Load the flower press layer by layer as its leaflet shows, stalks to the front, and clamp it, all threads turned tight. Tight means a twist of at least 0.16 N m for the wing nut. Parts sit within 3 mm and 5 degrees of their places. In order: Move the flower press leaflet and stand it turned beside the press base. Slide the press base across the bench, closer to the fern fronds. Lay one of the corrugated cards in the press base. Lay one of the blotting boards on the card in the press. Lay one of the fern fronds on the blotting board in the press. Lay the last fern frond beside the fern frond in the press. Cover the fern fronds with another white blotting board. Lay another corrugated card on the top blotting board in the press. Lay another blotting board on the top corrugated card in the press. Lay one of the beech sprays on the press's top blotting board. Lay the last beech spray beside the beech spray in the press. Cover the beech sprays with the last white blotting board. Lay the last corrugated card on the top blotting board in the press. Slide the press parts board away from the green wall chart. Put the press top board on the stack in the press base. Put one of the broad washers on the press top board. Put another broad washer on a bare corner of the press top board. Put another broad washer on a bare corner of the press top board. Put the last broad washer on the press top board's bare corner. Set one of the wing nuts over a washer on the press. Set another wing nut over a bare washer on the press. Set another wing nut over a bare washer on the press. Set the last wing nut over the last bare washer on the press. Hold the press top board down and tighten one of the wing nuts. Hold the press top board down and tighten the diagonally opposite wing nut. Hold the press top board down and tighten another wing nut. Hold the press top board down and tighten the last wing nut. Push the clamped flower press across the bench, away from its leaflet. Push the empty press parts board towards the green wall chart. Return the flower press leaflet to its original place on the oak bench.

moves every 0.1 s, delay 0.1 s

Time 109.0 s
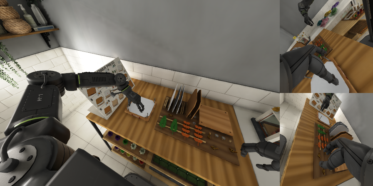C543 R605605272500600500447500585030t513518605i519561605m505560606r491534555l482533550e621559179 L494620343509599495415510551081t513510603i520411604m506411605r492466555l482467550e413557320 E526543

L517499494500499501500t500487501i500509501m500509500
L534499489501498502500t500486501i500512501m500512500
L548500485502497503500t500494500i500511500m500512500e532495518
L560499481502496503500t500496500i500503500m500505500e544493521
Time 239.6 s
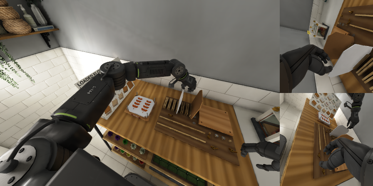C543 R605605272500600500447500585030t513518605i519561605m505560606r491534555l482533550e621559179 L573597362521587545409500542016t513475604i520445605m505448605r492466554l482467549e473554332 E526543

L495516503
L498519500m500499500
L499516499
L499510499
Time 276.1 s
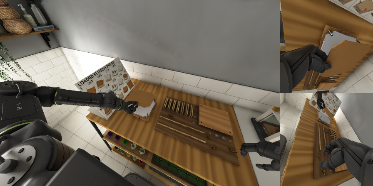C543 R605605272500600500447500585030t513518605i519561605m505560606r491534555l482533550e621559179 L496616347582515556508402516000t513468604i521457606m504457604r492464547l482464543e397558306 E526543

hold
hold
L501500500
hold
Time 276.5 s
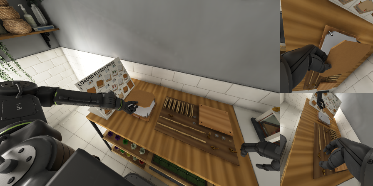C543 R605605272500600500447500585030t513518605i519561605m505560606r491534555l482533550e621559179 L496616348582515556508402516000t513468604i521457606m504457604r492464547l482464543e398558306 E526543

L501500499501500500500
L500499499
hold
hold
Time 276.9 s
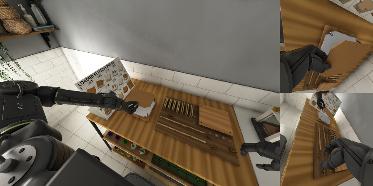C543 R605605272500600500447500585030t513518605i519561605m505560606r491534555l482533550e621559179 L496616348582515556508401515000t513468604i521457606m504457604r492464547l482464543e398558307 E526543

L500505500498501500500
L500512501496502500500
L501521501496503500500
L500527500
L500527500
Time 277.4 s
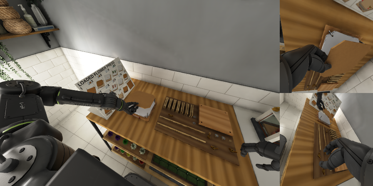C543 R605605272500600500447500585030t513518605i519561605m505560606r491534555l482533550e621559179 L497621348583517553508402519000t513468604i521457606m504457604r492464547l482464543e400559309 E526543

L500523500i496511496
L500517501501500499500
L500511500
L500506500
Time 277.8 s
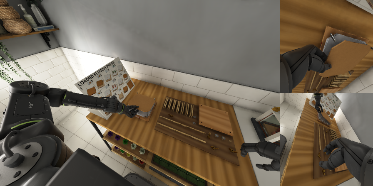C543 R605605272500600500447500585030t513518605i519561605m505560606r491534555l482533550e621559179 L497629348583516553507402518000t512469604i521458606m504457604r492464547l482464543e402562311 E526543

hold
hold
hold
L499500499498499499500
L499501499497498498500
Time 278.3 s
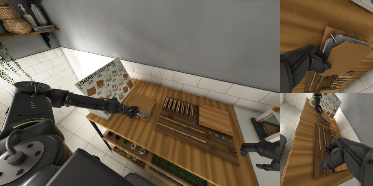C543 R605605272500600500447500585030t513518605i519561605m505560606r491534555l482533550e621559179 L497630349583516553507402518000t512469604i521458605m504457604r492464547l482464543e402562311 E526543

L499501499497498498500
hold
hold
hold
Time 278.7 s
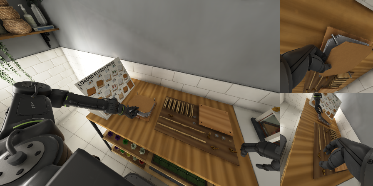C543 R605605272500600500447500585030t513518605i519561605m505560606r491534555l482533550e621559179 L497630348583516554505403522000t512469604i521458605m504457604r492464547l482464543e402562311 E526543

Lt502489496i498505498m501504498
Lt500501500i500499500m500501500
Lm500499500
Lt500501500i500497501m499498500
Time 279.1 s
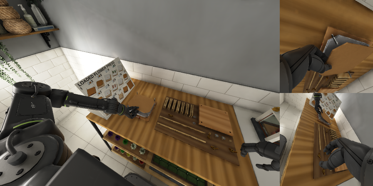C543 R605605272500600500447500585030t513518605i519561605m505560606r491534555l482533550e621559179 L497630348583516554505403522002t512472605i520459605m504456604r492464547l482464543e402562311 E526543

Lt500500499i500496501m499497500
Lt500501500i501493502m499497500
Lt501505499i500491499m500494500r500501503l500502502
Lt501504500i499492499m501495501l500501502
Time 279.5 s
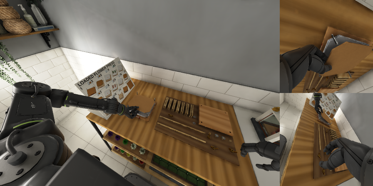C543 R605605272500600500447500585030t513518605i519561605m505560606r491534555l482533550e621559179 L497630348583516554505402522008t512473604i521453607m503452604r492464547l482465543e402562311 E526543

Lt501501500i499493499m502496501r500502506l500501504
Li500497500r500501503l500501502
L499499499497500501500t500498500m502498500l501502503
L498500498493500504500m501497500r500500502l501501503
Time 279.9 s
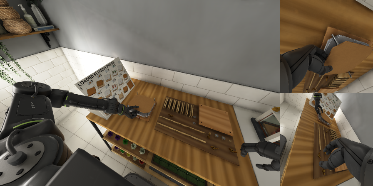C543 R605605272500600500447500585030t513518605i519561605m505560606r491534555l482533550e621559179 L497630348583517554505403523013t513474604i520448605m505450605r492466552l482467547e402562311 E526543

L498500497487500506500l501500503
L498500496483500508500l500500502
L498500494481500509500m500498501r500500502
L497500492482500508500l500500501e507493506
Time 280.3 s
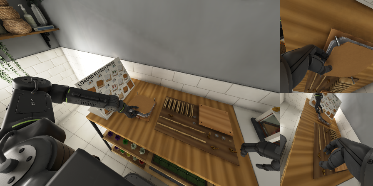C543 R605605272500600500447500585030t513518605i519561605m505560606r491534555l482533550e621559179 L496631347580534549513409540014t513474604i520448605m506447605r492466554l482467549e405557314 E526543

L496499490487500506500e503499502
L495499487492500503500m500501500e496504496
L494499486
L494500486
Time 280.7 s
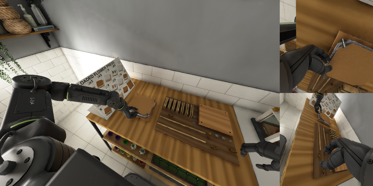C543 R605605272500600500447500585030t513518605i519561605m505560606r491534555l482533550e621559179 L494631343578544545518416551013t513474604i520448605m505447605r492466555l482467550e404558313 E526543

L495500490
hold
hold
hold
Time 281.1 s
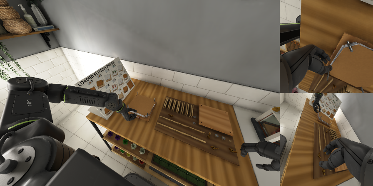C543 R605605272500600500447500585030t513518605i519561605m505560606r491534555l482533550e621559179 L493632341578544545518416551013t513474604i520448605m505447605r492466555l482467550e402558312 E526543

L498494496
L497485493
L496468491
L496454490
L497443493
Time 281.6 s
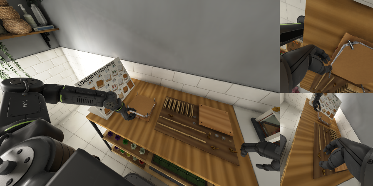C543 R605605272500600500447500585030t513518605i519561605m505560606r491534555l482533550e621559179 L492624339578544545518416551013t513474604i520448605m505447605r492466555l482467550e398556307 E526543

L498440496
L500449498
L500463499
L500479499
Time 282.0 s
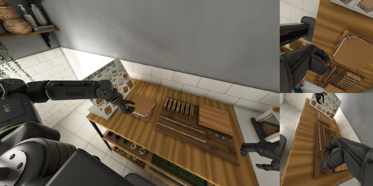C543 R605605272500600500447500585030t513518605i519561605m505560606r491534555l482533550e621559180 L492605337578544545518416551013t513474604i520448605m505447605r492466555l482467550e395554303 E526543

hold
hold
hold
hold
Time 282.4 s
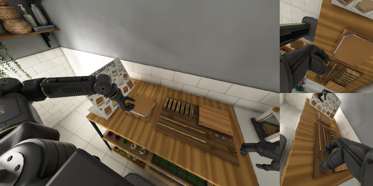C543 R605605272500600500447500585030t513518605i519561605m505560606r491534555l482533550e621559179 L492602337578544545518416551013t513474604i520448605m505447605r492466555l482467550e395554303 E526543

B497501496
B488505482
B476510464
L497498496501500500500 B466514450
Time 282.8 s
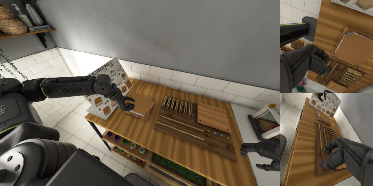C544 R604605271500600500447500585030t513518605i519561605m505560606r491534555l482533550e620559177 L491602336578544544518416551013t513474604i520448605m505447605r492466555l482467550e393554301 E526543

B461516442
B461516442
B466514449
B475510463
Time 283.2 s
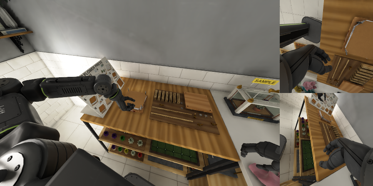C543 R605605272500600501447499585030t513518605i519561605m505560606r491534555l482533550e622559181 L492601338578544545518416550013t513474604i520448605m505447605r492466555l482467550e396554305 E526543

B487505481
hold
hold
hold
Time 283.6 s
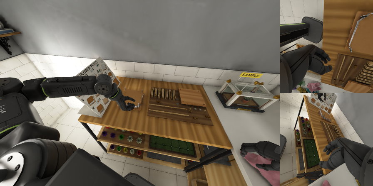C543 R605605272500600500447500585030t513518605i519561605m505560606r491534555l482533550e621558179 L492602337578544545518416551013t513474604i520448605m505447605r492466555l482467550e395554303 E526543

hold
hold
hold
hold
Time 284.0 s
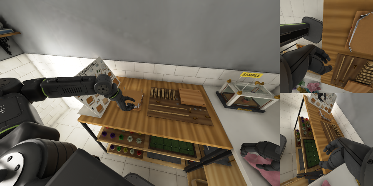C543 R605605272500600500447500585030t513518605i519561605m505560606r491534555l482533550e622559180 L492602337578544545518416551013t513474604i520448605m505447605r492466555l482467550e395554303 E526543

hold
hold
Rt500496501i500506502m500496497
Rt500486502i498516502m499484486
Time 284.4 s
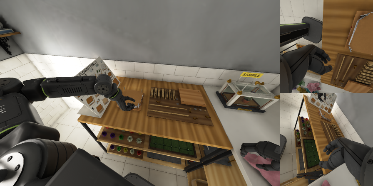C543 R605605272500600500447500585031t513517605i520562606m505559605r491534555l482533550e621559179 L492602337578544545518416551013t513474604i520448605m505447605r492466555l482467550e395554303 E526543

Rt500477500i495523500m500477469
Rt500477498i494521497m500483467
Rt500484497m501493473
Rm501498489
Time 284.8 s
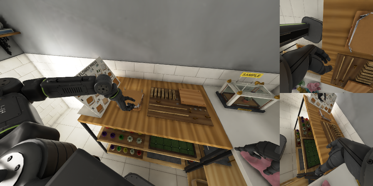C543 R605605272500600500447500585057t513493604i514587605m505537569r491534555l482533550e621559179 L492602337578544545518416551013t513474604i520448605m505447605r492466555l482467550e395554303 E526543

Ri499502499m501499494
Rm500500497
R498500501t500504501i499496501
R495503508500502500500t500510501i500492501
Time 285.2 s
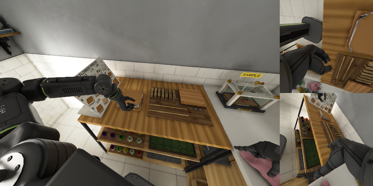C543 R605605272500600500447500585058t513490603i513586605m505537563r491534555l482533550e621558180 L492602337578544545518416551013t513474604i520448605m505447605r492466555l482467550e395554303 E526543

R491507518500506500500t500514501i500488500
R484512533500510500500t500513500
R478516546500513500500t500512500
R473520557501516500500t500512500i500494499
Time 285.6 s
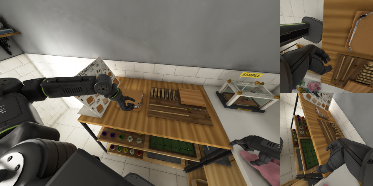C543 R600609283500600499456501590036t513506604i513573605m505537563r491534555l482533550e626554191 L492602337578544545518416551013t513474604i520448605m505447605r492466555l482467550e395554303 E526543

R470522562501518500500t500513500i500489500
R468523564501518500500t500511500i500487500
R467523565502518500500t500509500i500488500e495494587
R467523565502518500500t500502499i500495499m500500499
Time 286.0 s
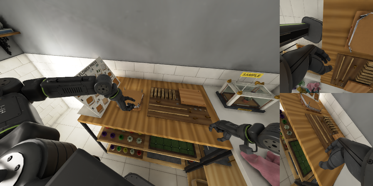C543 R590618305500600498477502597016t513519605i513560605m505537563r491534555l482533550e627548220 L492602337578544545518416551013t513474604i520448605m505447605r492466555l482467550e395554303 E526543

R467523566502519500500t500498500i499500500
R468524565502519500500t500502500i500497500
R469523564502519500500t501510498i501490498r500500499
R471522561502518499500t499500500i500500501r501500500e463522564
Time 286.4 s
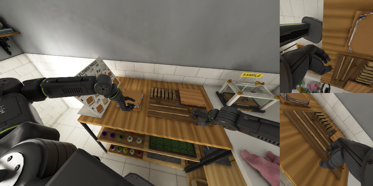C543 R579626328500600498500502600011t513522604i513556605m505537562r491534555l482533550e619554247 L492602337578544545518416551013t513474604i520448605m505447605r492466555l482467550e395554302 E526543

R474519554502516499500t500501500i500499500m500500501e462519555
R480514541502512499500t500510497i501491497m500500499r500500499l500500499e468515540
R486509527502508500500t500499501i500499500m500500501r500500501l500500501e477511526
R493504513502505500500t501507498i501493498m500500499r500500499l500500499e488506512
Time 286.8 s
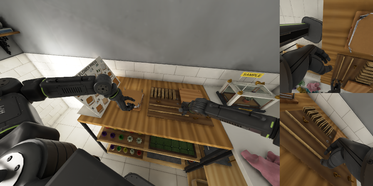C543 R571632344500600499516501599002t513529603i514549603m505537562r492534555l482533549e608559263 L492602337578544545518416551013t513474604i520448605m505447605r492466555l482467550e395554302 E526543

Rt500494502i499506502m500500501r500500501l500500501
hold
hold
hold
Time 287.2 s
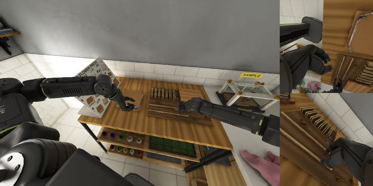C543 R570633346500600500518500598010t513523605i513555605m505537563r492534556l482533550e606560265 L492602337578544545518416551013t513474604i520448605m505447605r492466555l482467550e395554302 E526543

hold
hold
R502499499
hold
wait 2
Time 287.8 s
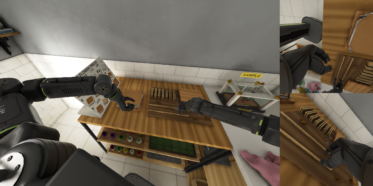C543 R571633346500600500518500598010t513523605i513555605m505537563r492534556l482533550e606560264 L492602337578544545518416551013t513474604i520448605m505447605r492466555l482467550e395554302 E526543

R501506499
R501513499
R501517498
R501517498
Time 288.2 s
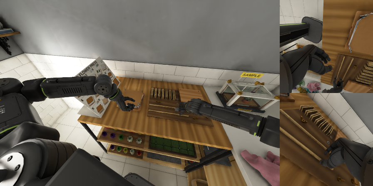C543 R571637346500600500518500598010t513523605i513555605m505537563r492534556l482533550e606563265 L492602337578544545518416551013t513474604i520448605m505447605r492466555l482467550e395554302 E526543

R500515498
R500512499
R500507499
hold
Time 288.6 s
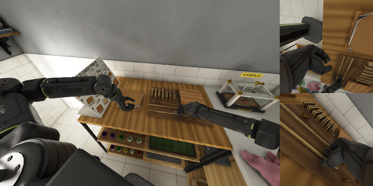C543 R571641346500600500518500598010t513523605i513555605m505537563r492534556l482533550e605566265 L492602337578544545518416551013t513474604i520448605m505447605r492466555l482467550e395554302 E526543

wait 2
Rt500504500i500498500
Rt500506500i500495500
hold
R501501499t500508499i500495500
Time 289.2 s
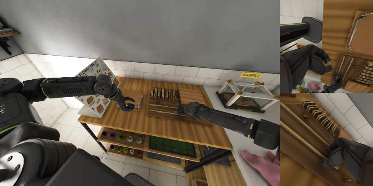C543 R571641346500600500518500598008t513524605i513552605m505537563r492534556l482533550e605566265 L492602337578544545518416551013t513474604i520448605m505447605r492466555l482467550e395554303 E526543

Rt500509499i501495500
Ri501495500
R501501500500500500500t500510499i500497500
Rt500510499i500500499
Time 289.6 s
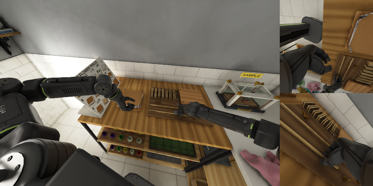C543 R571641346500600500518500598003t513526606i514548606m505537563r492534556l482533550e605566266 L492602337578544545518416551013t513474604i520448605m505447605r492466555l482467550e395554303 E526543

R501502499t500510499
Rt501512496i502491497l500500499
Rt503524490i504479492m500500497r500500498l500500498
Rt504533483i506469484
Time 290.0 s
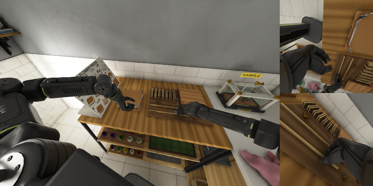C543 R571641346500600500518500598000t513532605i514547605m505537563r492534556l482533550e605566266 L492602337578544545518416551013t513474604i520448605m505447605r492466555l482467550e395554303 E526543

Rt504531482i506469482r500500497l501500498
Rt504531482m500500497l501500498
Rr500500498
Rm500500497r500500498l500500498
Rt504530483m500500497r500500498l500500498
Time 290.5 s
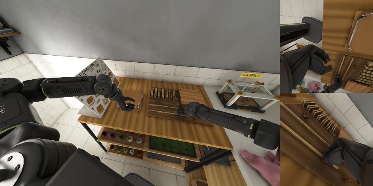C543 R571641346500600500518500598000t513533604i514545605m505537557r492534552l483533547e605566265 L492602337578544545518416551013t513474604i520448605m505447605r492466555l482467550e395554303 E526543

hold
Rm500500498r500500498l500500498
R500501497t504531483m500500498r500500498
R499501494
R497501489
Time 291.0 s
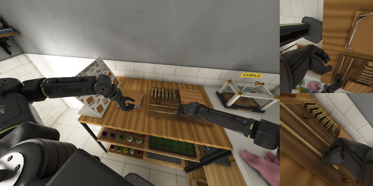C543 R571641346500600500518500598000t513533604i514545605m505537554r492534549l482533544e605566265 L492602337578544545518416551013t513474604i520448605m505447605r492466555l482467550e395554302 E526543

R496501484t504530484i507469481m500501499r500501499l500501499
R494501478t504527485i507467480
R492502473e508499492
R491502469
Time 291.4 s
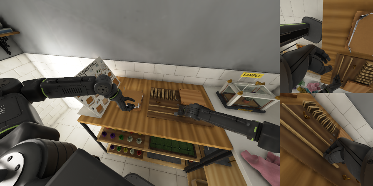C544 R570641341500600501518499598000t513543601i513550607m505538553r492534548l482534543e608566261 L492602336578544545518416551013t513474604i520448605m505447605r492466555l482467550e395554302 E526543

R490502469r499501499l500501499
R490502468
R489502468
R490503469
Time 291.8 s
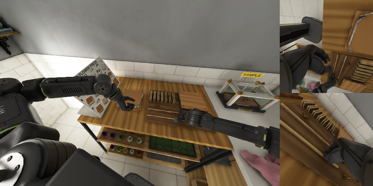C543 R566640331500600501518499598000t513543601i513550607m505538553r491535547l482535543e611566257 L492602337578544545518416551013t513474604i520448605m505447605r492466555l482467550e395554302 E526543

R490503471e506501492
R492502475
R493502478
R495502483
